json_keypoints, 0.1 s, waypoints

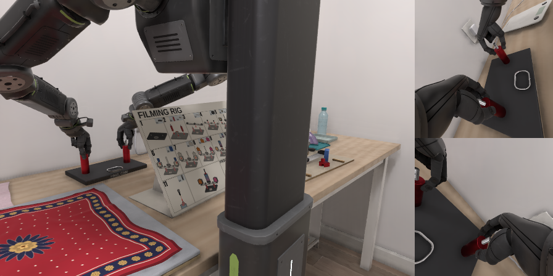R 596 -108 82, 1 1 -100, 100 8 1, 19, tips 8 22 104, 21 54 105, 6 54 105, -8 35 47, -18 35 43. L 588 63 83, 0 0 -100, -71 71 0, 18, tips 18 -26 104, 20 -56 106, 4 -56 104, -8 -35 48, -18 -35 43. Base. Camera -361 460 356, 66 -72 -22, -74 -67 1
{"right": {"points": [595.2, -108.4, 201.8, 576.3, -109.4, 81.7, 615.4, -106.1, 81.9], "thumb": [8.1, 22.1, 104.3], "index": [20.6, 53.7, 104.8], "middle": [5.7, 54.3, 105.4], "ring": [-8.4, 35.2, 47.3], "little": [-18.3, 34.7, 43.0]}, "left": {"points": [587.9, 62.3, 203.2, 574.2, 76.0, 83.3, 600.8, 49.5, 83.1], "thumb": [18.4, -25.7, 103.9], "index": [19.6, -55.7, 105.7], "middle": [4.0, -55.9, 104.3], "ring": [-8.4, -35.0, 47.6], "little": [-18.1, -34.6, 42.9]}, "base": [0.0, 0.0, 0.000]}

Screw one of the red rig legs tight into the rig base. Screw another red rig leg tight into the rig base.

{"right": {"points": [595.7, -108.7, 202.4, 584.4, -109.1, 82.3, 608.1, -107.1, 82.4], "thumb": [17.6, 36.2, 100.6], "index": [19.2, 49.1, 103.3], "middle": [5.4, 47.8, 102.9], "ring": [-8.5, 35.3, 47.2], "little": [-17.6, 33.9, 43.5]}, "left": {"points": [586.6, 62.4, 203.6, 578.4, 70.6, 83.6, 594.9, 54.3, 83.6], "thumb": [13.1, -46.8, 95.4], "index": [18.0, -40.8, 100.7], "middle": [4.9, -47.7, 101.2], "ring": [-7.9, -34.0, 48.4], "little": [-17.6, -34.2, 43.2]}, "base": [0.1, 0.0, 0.000]}
